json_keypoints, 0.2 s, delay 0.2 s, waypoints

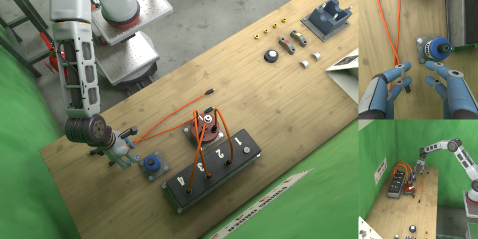R 895 -301 91, 19 17 -97, 98 -11 18, 28, tips 18 -22 146, 18 22 146, -18 22 147, -18 -22 146. Base. Camera 1145 -248 926, -29 18 -94, 56 83 -2
{"arm": {"points": [872.2, -322.2, 207.3, 872.1, -298.8, 87.2, 918.6, -304.0, 95.6], "thumb": [18.4, -21.6, 146.3], "index": [18.4, 21.9, 146.4], "middle": [-18.4, 21.7, 146.7], "ring": [-18.4, -22.1, 146.2]}, "base": [0.0, 0.0, 0.000]}

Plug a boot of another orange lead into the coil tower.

{"arm": {"points": [857.6, -330.9, 159.4, 834.9, -336.8, 39.3, 881.7, -331.6, 39.5], "index": [18.4, 22.0, 146.4], "middle": [-18.4, 22.1, 146.4], "ring": [-18.4, -22.2, 146.1]}, "base": [0.1, 0.0, 0.000]}
